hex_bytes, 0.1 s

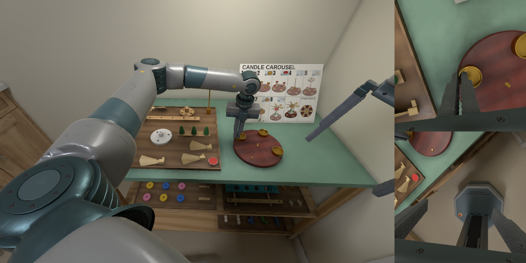R 291 258 192, -25 96 8, 60 22 -77, 128. L 184 523 536, 0 100 0, 99 0 -13, 6. Base. Head 40 43. Camera 568, 0 68 73, 100 0 0

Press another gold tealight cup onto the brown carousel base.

7FA8037FD8008008000007F97FE831800800800FFF800800800800800
